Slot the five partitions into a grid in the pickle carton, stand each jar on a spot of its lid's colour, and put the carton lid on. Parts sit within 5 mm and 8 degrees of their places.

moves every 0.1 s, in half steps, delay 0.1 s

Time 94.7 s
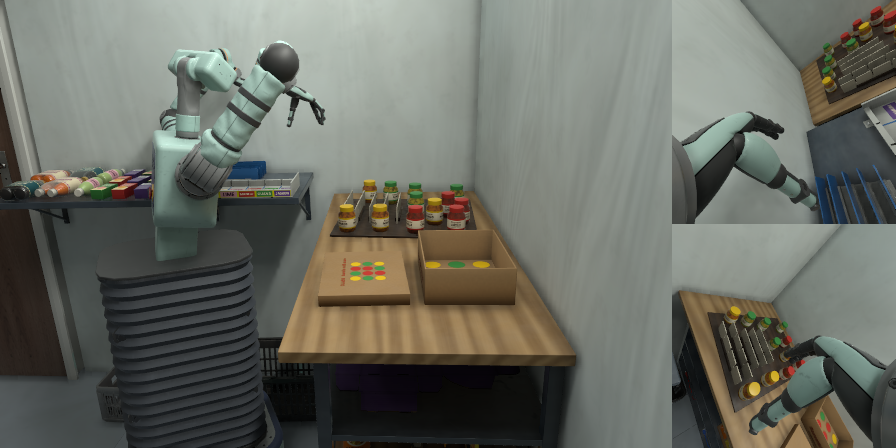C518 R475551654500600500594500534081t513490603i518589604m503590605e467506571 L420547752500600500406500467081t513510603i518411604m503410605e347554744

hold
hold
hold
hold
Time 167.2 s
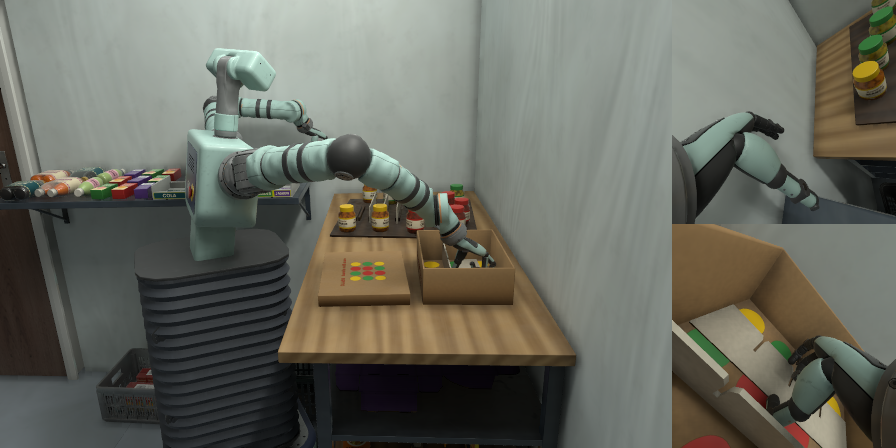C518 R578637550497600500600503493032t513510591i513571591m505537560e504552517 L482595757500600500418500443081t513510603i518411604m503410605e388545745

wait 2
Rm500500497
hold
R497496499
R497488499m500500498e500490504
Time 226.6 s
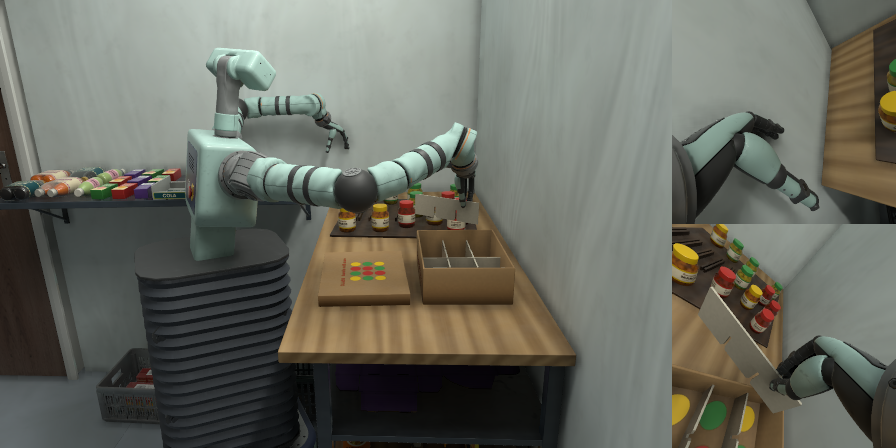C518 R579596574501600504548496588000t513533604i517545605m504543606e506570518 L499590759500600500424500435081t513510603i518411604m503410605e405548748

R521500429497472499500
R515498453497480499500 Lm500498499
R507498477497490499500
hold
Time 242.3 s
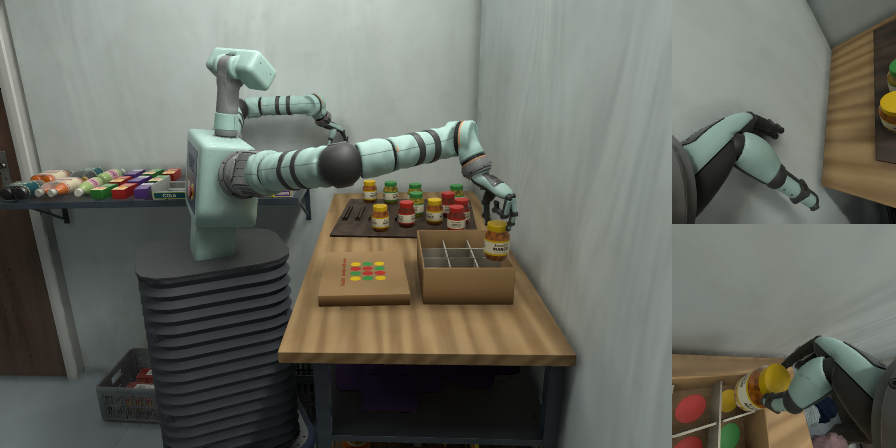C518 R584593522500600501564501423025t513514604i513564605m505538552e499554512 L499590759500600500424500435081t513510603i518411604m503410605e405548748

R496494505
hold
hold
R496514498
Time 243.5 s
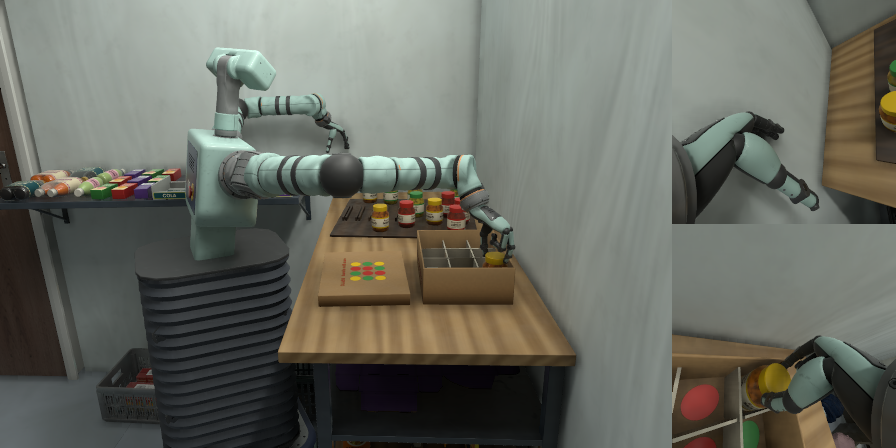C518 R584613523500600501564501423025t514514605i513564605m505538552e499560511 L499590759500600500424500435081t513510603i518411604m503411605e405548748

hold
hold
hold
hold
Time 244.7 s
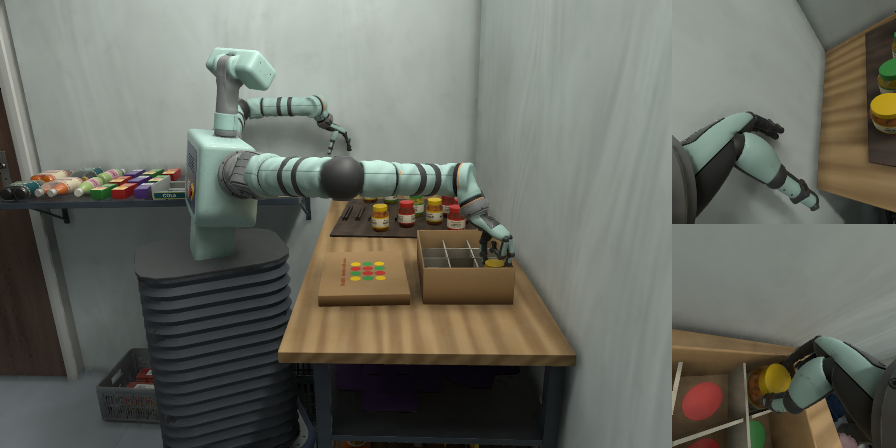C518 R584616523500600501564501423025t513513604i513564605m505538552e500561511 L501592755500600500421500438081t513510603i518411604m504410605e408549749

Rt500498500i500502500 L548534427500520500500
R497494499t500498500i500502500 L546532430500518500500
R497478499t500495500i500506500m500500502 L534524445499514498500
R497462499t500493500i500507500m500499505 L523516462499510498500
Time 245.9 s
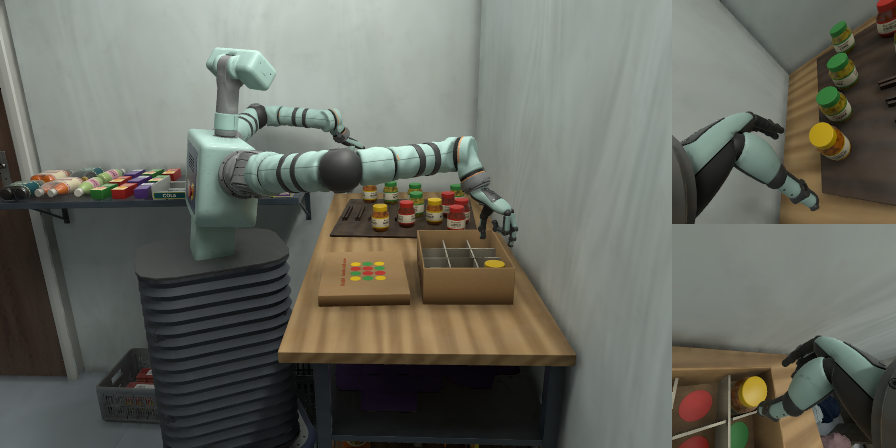C518 R584602523500600501564501423038t512504604i513573605m505537562e499557511 L516602735500600500411500454081t513510603i518411604m504410605e424554748

hold
R496498500 L496496500
hold
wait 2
B500497497
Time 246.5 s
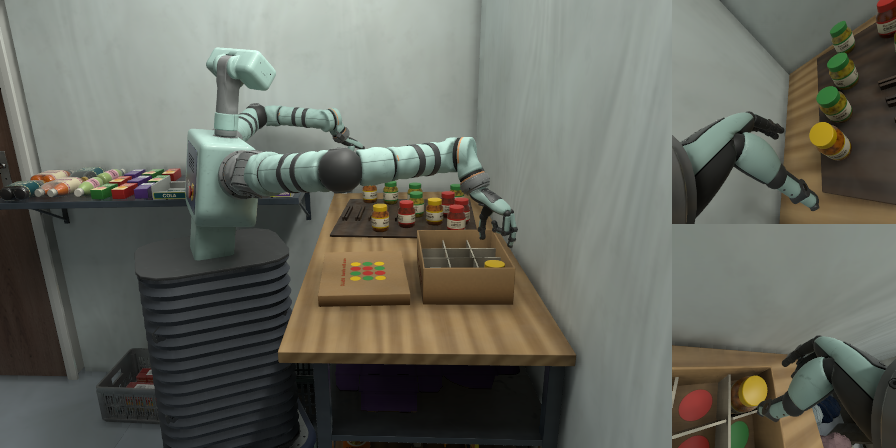C518 R583602523500600501564501423038t512504604i513573605m505537562e499557511 L516602735500600500411500454081t513510603i518411604m504410605e423554748

B499487489
B497473478
B496460467
B494450459
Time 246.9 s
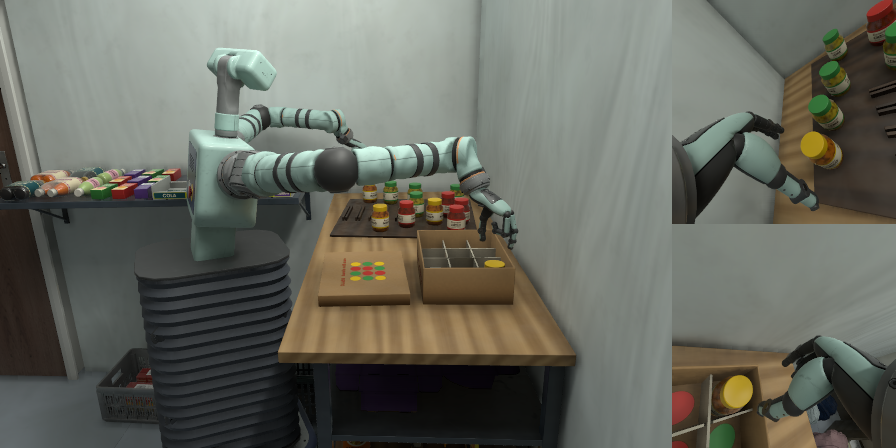C518 R581601514500600500561500421038t512504604i513573605m505537562e497557502 L521603728500600499410500457081t513510603i518411604m503410605e430554742

B493444454
R498498497500500500500 B493442452
B493444454
R495492508 B494450459
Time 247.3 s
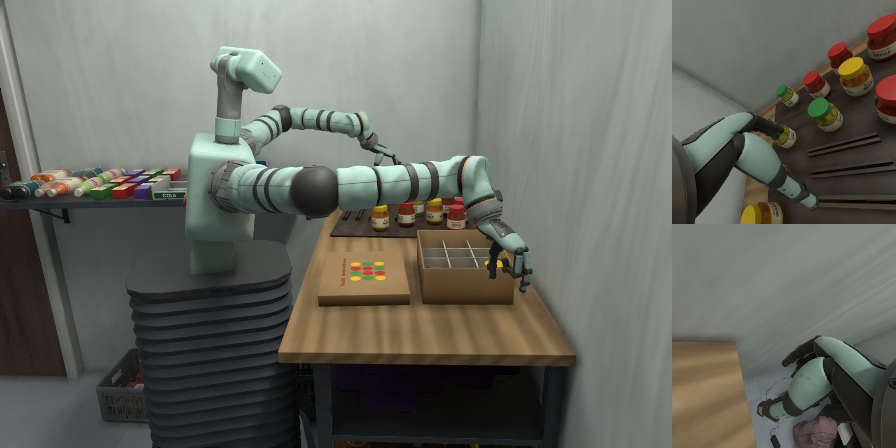C518 R571603464499600501550501413038t512504604i513573605m505537562e485557467 L541602684500600501405500470081t513510603i518411604m503410605e452554714

B496460466
B497472476
B498485487
hold
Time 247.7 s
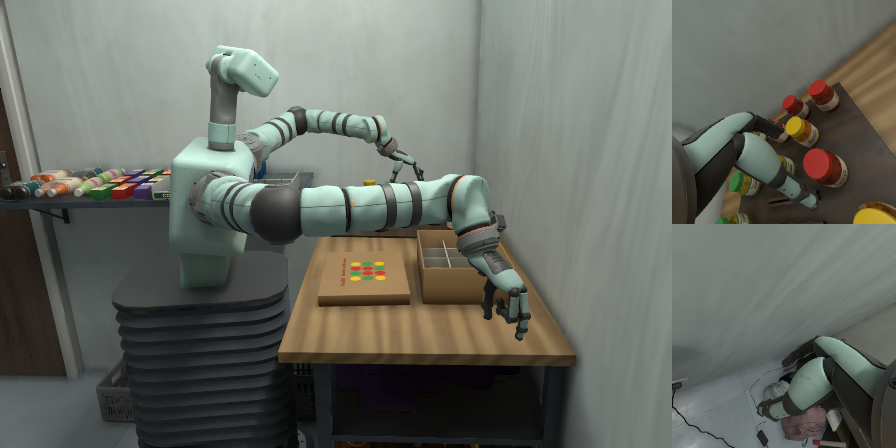C518 R559603429500600501540501408038t512505604i513573605m505537562e474557442 L551602652500600501402500480081t513510603i518411604m504410605e466554691

hold
hold
hold
hold
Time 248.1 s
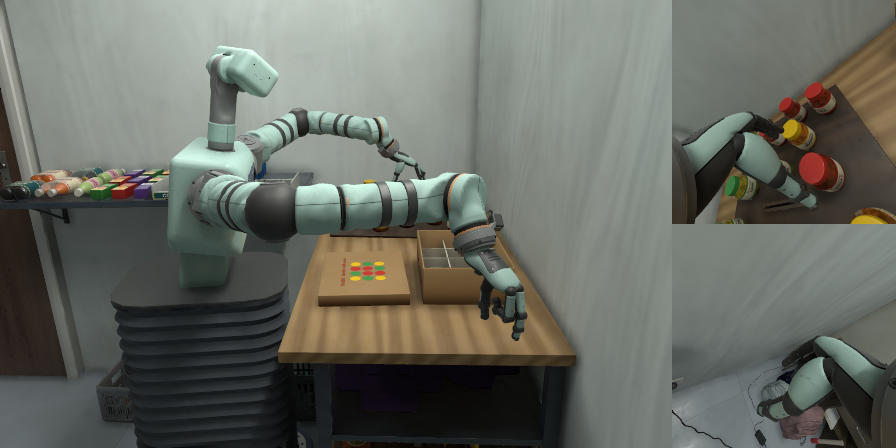C518 R558601430500600500540500408038t512505604i513573605m505537562e473557441 L552603652500600500402500481081t513510603i518411604m503410605e467554690

hold
hold
hold
hold
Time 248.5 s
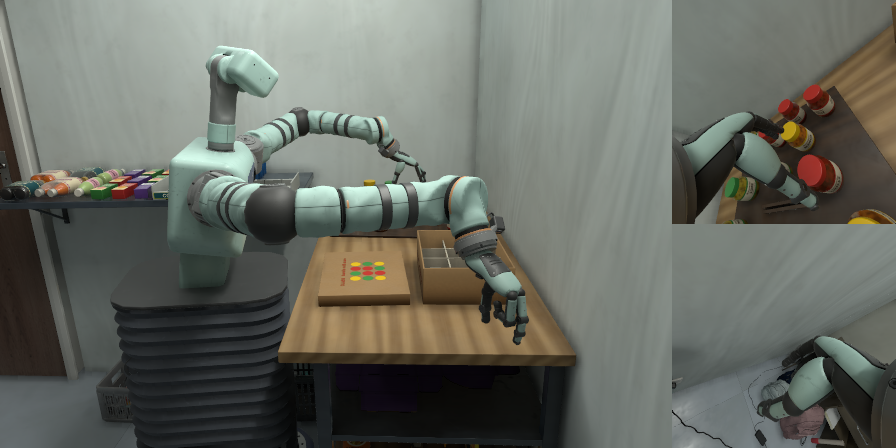C518 R558602428500600501540501408038t512505604i513573605m505537562e473557441 L552602650500600500402500481081t513510603i518411604m504410605e467554689

Lm500502500
Li498500500m500518499
Li496500500m500538488
Li496500500m501547468
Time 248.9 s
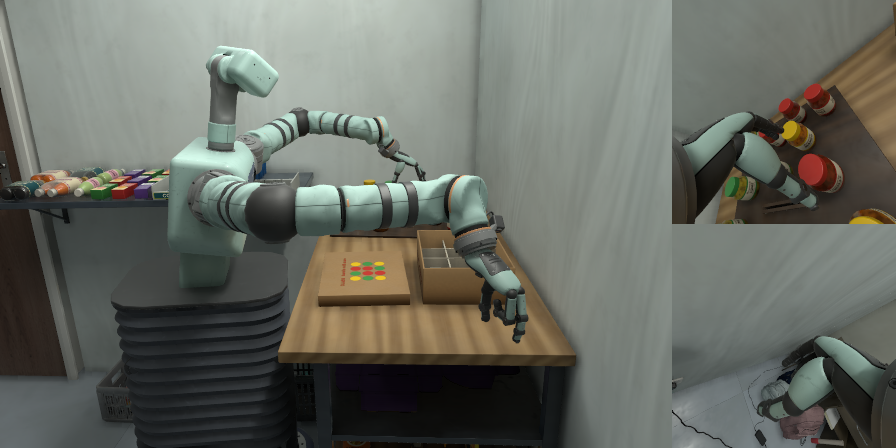C518 R558602429500600500540500408038t512505604i513573605m505537562e473557441 L552602651500600500402500481081t513510603i517411604m504415605e467554689

Li497500500m502536463
Lm501517472
hold
Lm500502494
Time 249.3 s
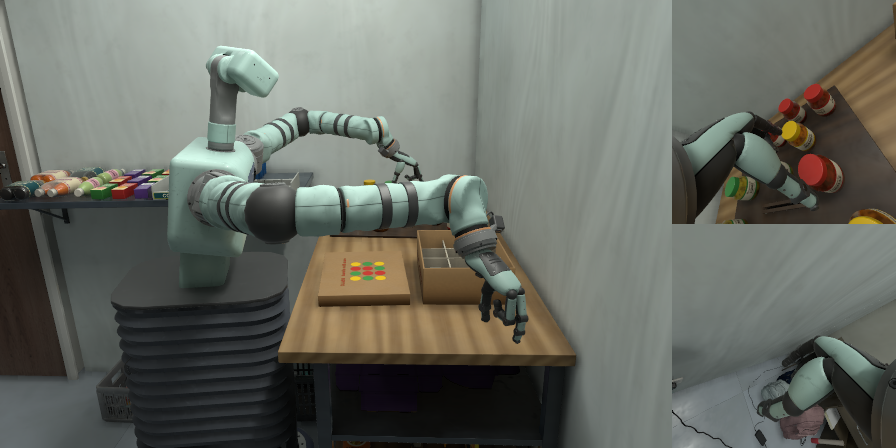C518 R558602428500600500540501408038t512505604i513573605m505537562e473557441 L552602651500600500402500481061t513510603i513411604m505463570e467554690

Lm500500496
L497504502t500494501i500505501
L493512507500498500500t500489501i500511501
L492522510t500488501i500512501
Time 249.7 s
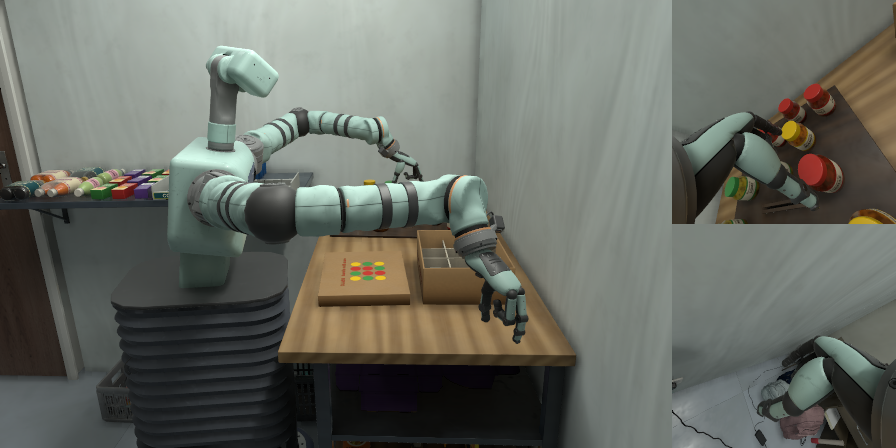C518 R558602428500600500540501408038t512505604i513573605m505537562e473557441 L552603651500600500402500481059t513509604i513412604m505464563e467554690

L495530508t500494501i500506501m500500499
L496528505t500479500i500520500m500500498
L497522502t500496500i500504500m501500500
L498512501499500498500t500488500i500512500m500500499
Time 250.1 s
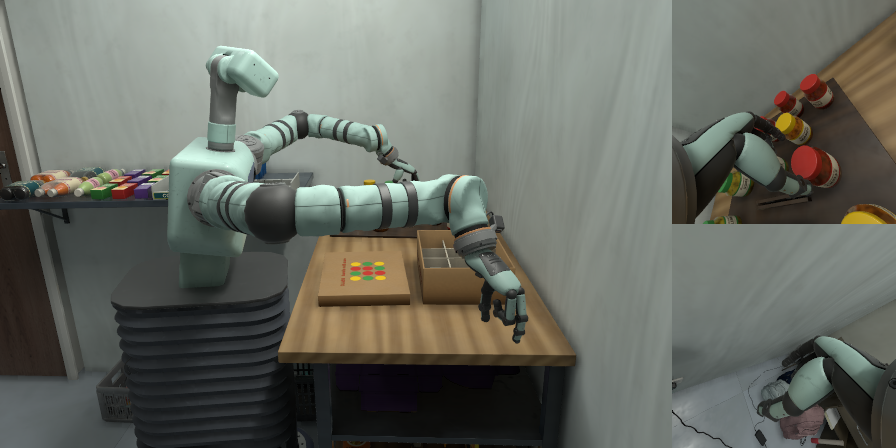C518 R558602428500600500540501408038t512505604i513573605m505537562e473557441 L551609652500600500402500480039t513496605i513426606m505463562e466556690

Lt500506499i500493499m500500501
hold
hold
L498498501t500501500i499500500
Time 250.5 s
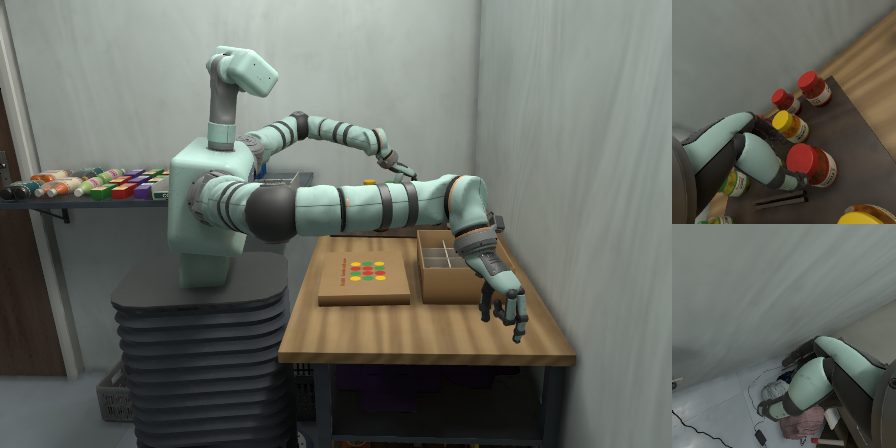C518 R558602428500600500540501408038t512505604i513573605m505537562e473557441 L551611652500600500402500480033t513492605i513429605m505463562e466557691

L497510499t500495500i500506500
L494520499501498502500
L494518499t500495500i500505500
L497514499500500500500t500496500i500505500
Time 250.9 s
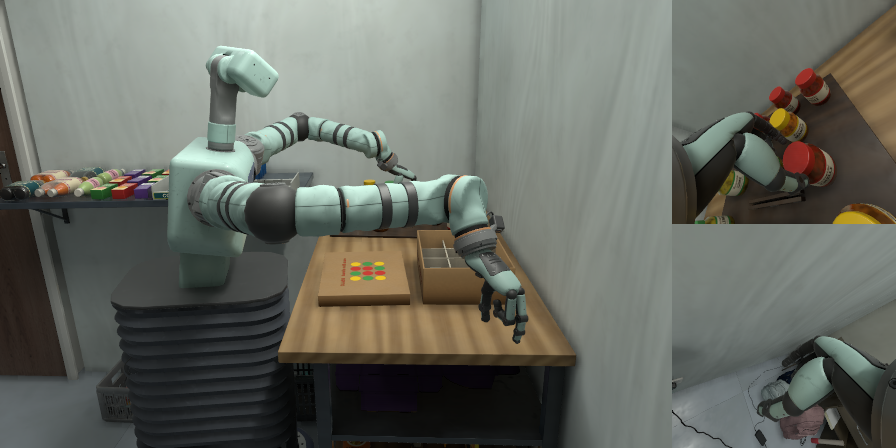C518 R558602428500600500540501408038t512505604i513573605m505537562e473557441 L551613652500600500402500479031t513491605i513432605m505463563e467558690

L498508501t500496500i500501500
Lt500496500
Lt499500500i500501500
Lt500493499i501509499m500500499
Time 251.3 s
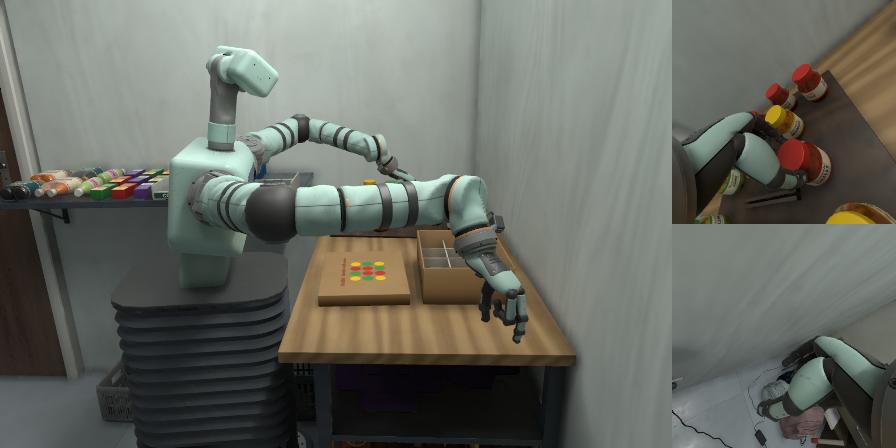C518 R558602428500600500540501408038t512505604i513573605m505537562e473557441 L551616652500600500402500479027t513488605i513433605m505463563e467559690

Lt501486498i502516498m500500497
Lt501481496i502520496
Lm500500497
Lt502480496i502519496m500500497
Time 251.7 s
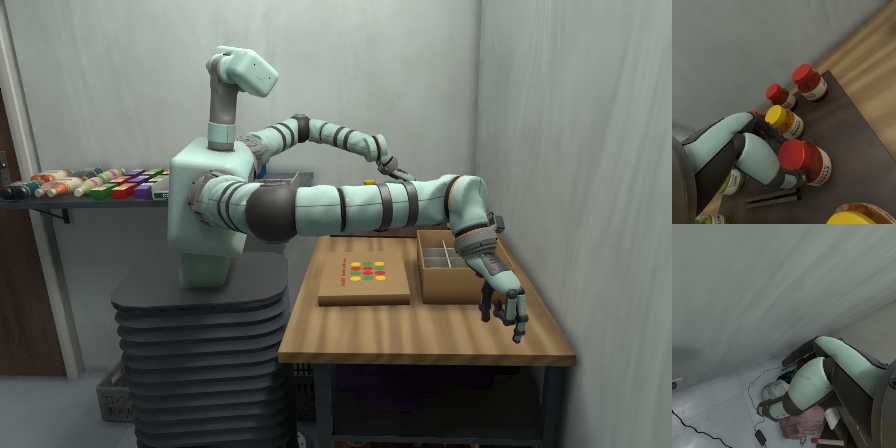C518 R558602429500600500540501408038t512505604i513573605m505537562e473557441 L551616652500600500402500479025t513486604i513436605m505463560e467559690

hold
L497492499m500500497
L497470499
L498440501
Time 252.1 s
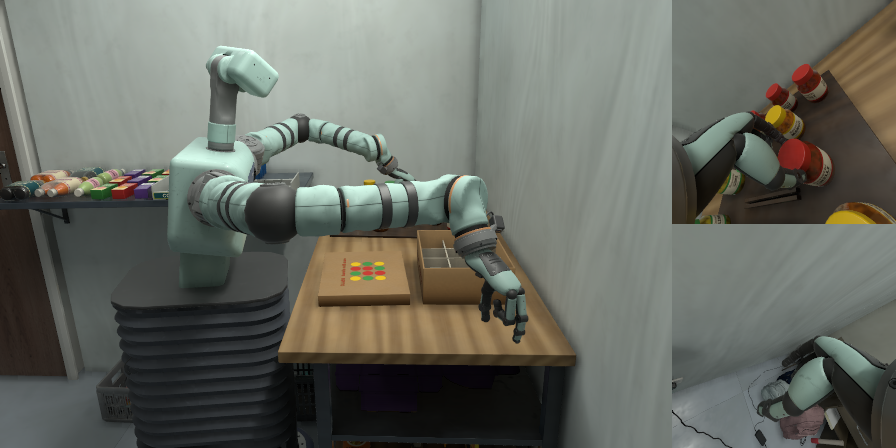C518 R558602429500600500540501408038t512505604i513573605m505537562e473557441 L551615652499600500402499479024t513486604i514436605m505463557e467559690

L498416501m500500498
L497404495
L498406478500506500500
L501420454500512500500m500499498
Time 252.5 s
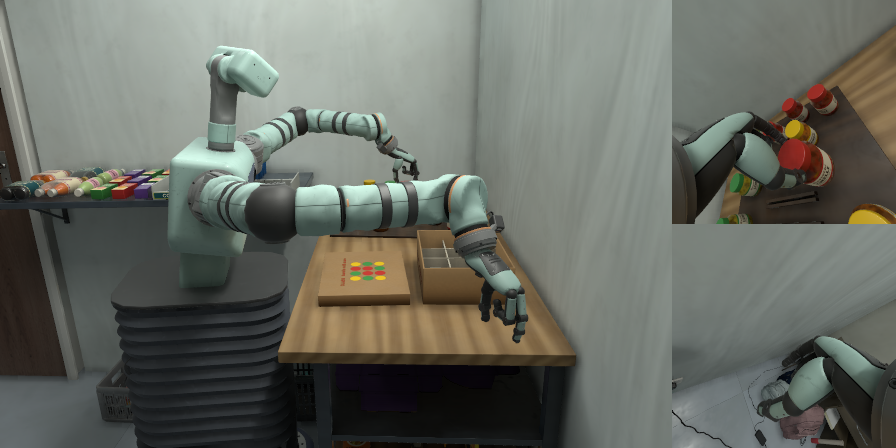C518 R558602429500600500540500408038t512505604i513573605m505537562e473557441 L551597651500600500402500480024t513486604i514436605m505463555e466553690

L502454425500522500500
L503484401500532500500
L503498394500536500500e551502465
L502502395500536500500e548504464
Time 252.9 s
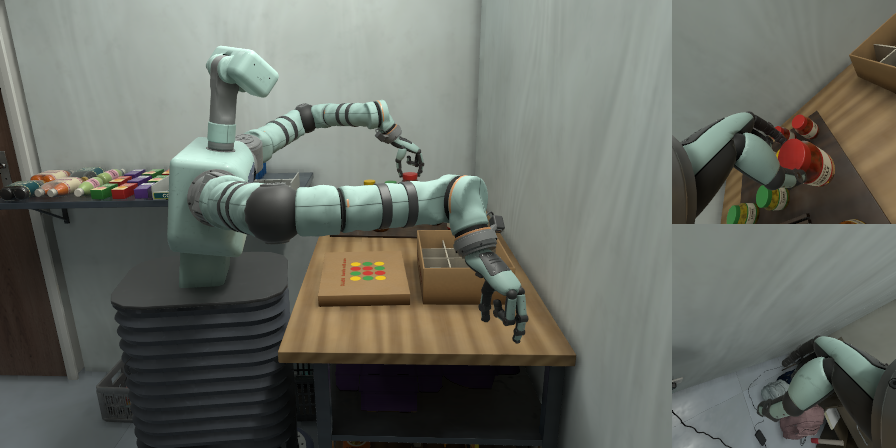C518 R558602428500600500540500408038t512505604i513573605m505537562e473557441 L552589633499600501400499499025t513486604i514436605m505462553e473551685

L502502395499536498500e553508457
L502500395497536499500t503480496
L502500395498536501500
L502502395500536500500
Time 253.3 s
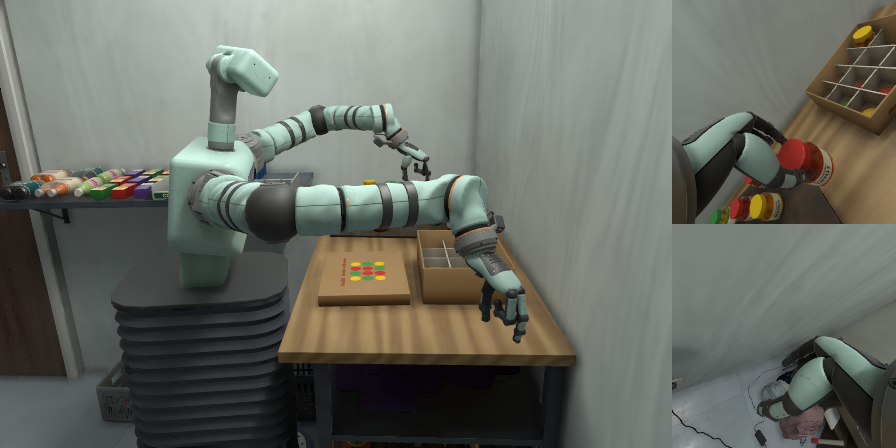C518 R558602428500600500540500408038t512505604i513573605m505537562e473557441 L553590609499600500404499527025t513486604i514436605m505462553e484551676

L504500395499536498500
L504500395497536499500
L502500395497536499500
L501500397499534498500
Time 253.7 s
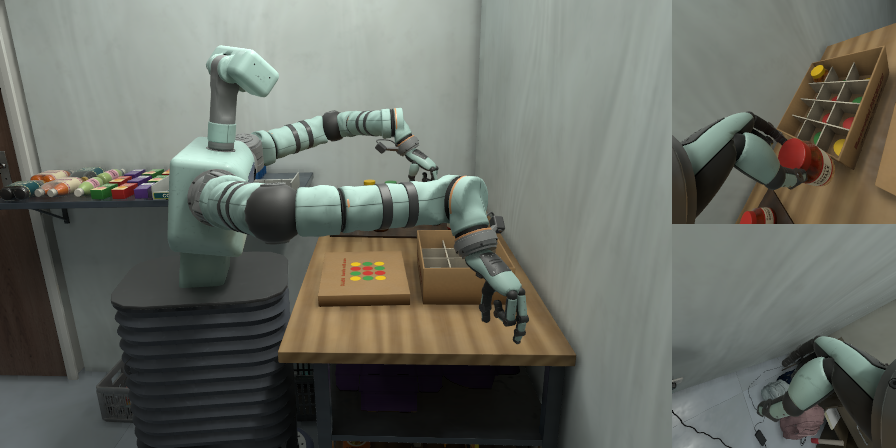C518 R558602428500600500540501408038t512505604i513573605m505537562e473557441 L555592585499600500415499552025t514486605i514436605m505462553e495555663

L501500397499534498500
L503500401499534498500
L502498421497528499500
L499498446497520499500
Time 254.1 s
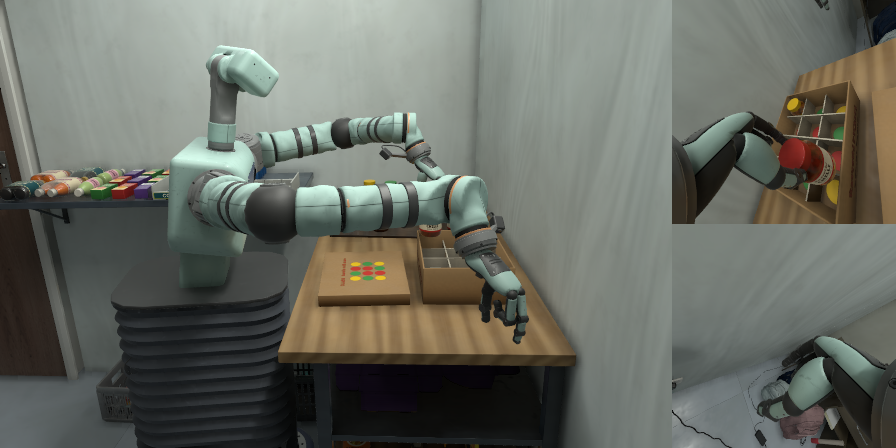C518 R558602428500600500540501408038t512505604i513573605m505537562e473557441 L556593562499600501431499573025t514486605i514436605m505462553e503558645

L498496475499510498500
hold
hold
hold
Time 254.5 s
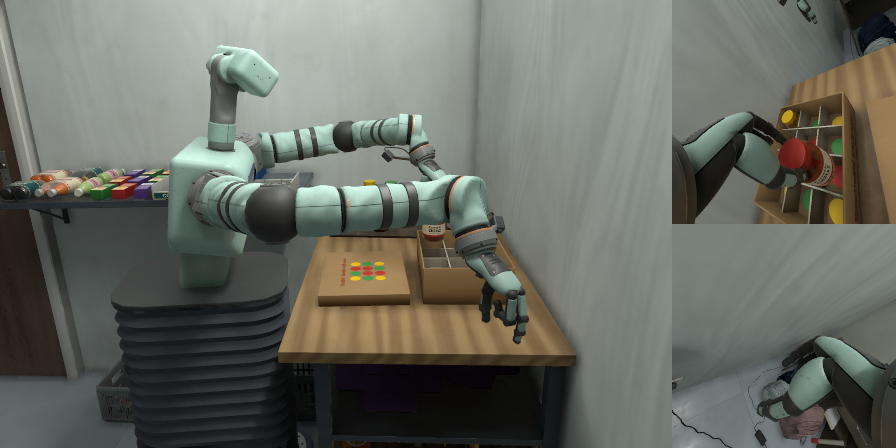C518 R558602428500600500540501408038t512505604i513573605m505537562e473557441 L556593557500600500436499577025t514486605i514436605m505462553e505559639

L499516503
L502538503
L500548504
L498552504
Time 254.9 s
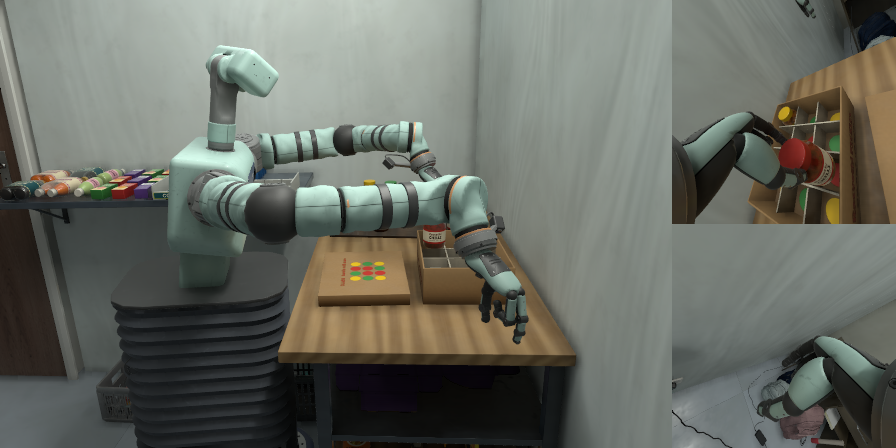C518 R558602428500600500540501408038t512505604i513573605m505537562e473557441 L556599557500600500436500577025t514486605i514436605m505462553e505562639

L497556502
L496554500
L496544500
L497534502
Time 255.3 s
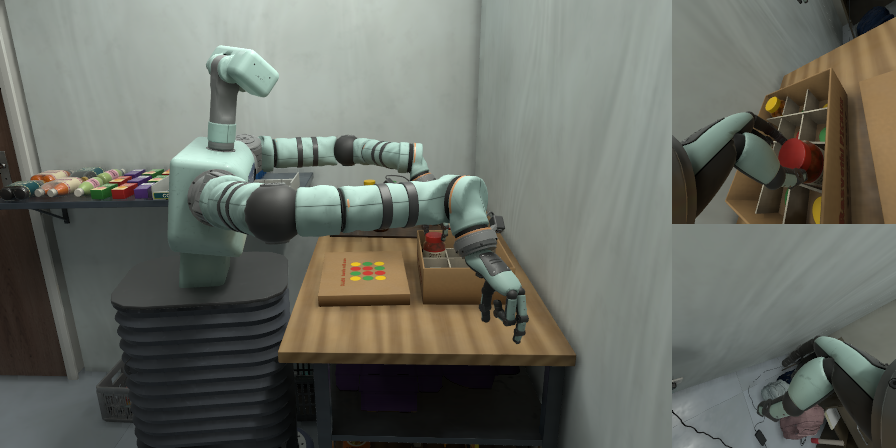C518 R558602428500600500540501408038t512505604i513573605m505537562e473557441 L556612557500600500436500577025t514486605i514436605m505462553e505570640

L498518504
L497502502
hold
hold
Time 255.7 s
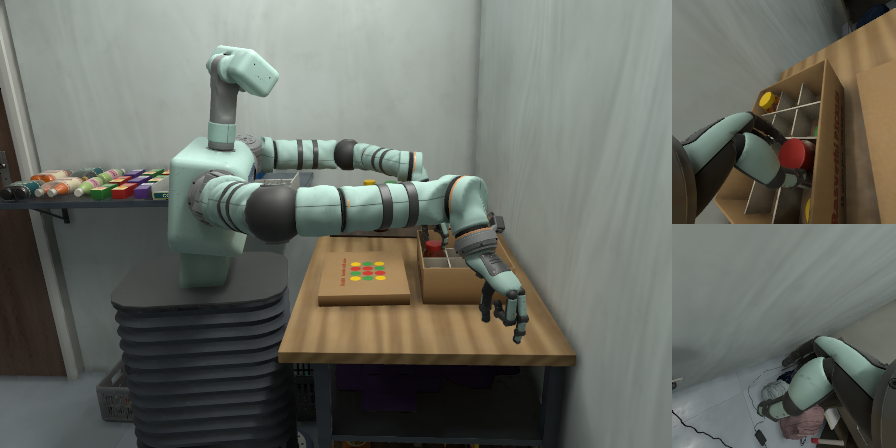C518 R558602428500600500540501408038t512505604i513573605m505537562e473557441 L556616557500600500436500577025t514486605i514436605m505462553e505573640

L497500502t502485497i500515497
L497502502t501495499i500505499
Lt500501500i500499500
Lt499501500
